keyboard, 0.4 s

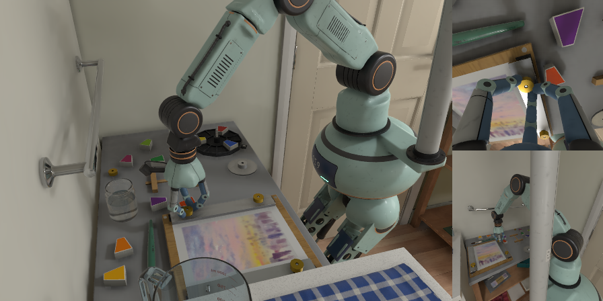R -96 564 660, 0 100 0, 50 0 86, 19, tips 0 -19 145, 2 17 142, -8 15 145. Base. Camera 1425, 0 51 86, 100 0 0

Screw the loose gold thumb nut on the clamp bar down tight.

> e7 z3 thumb -1 -1 1 index 5 -12 0 middle 8 15 4
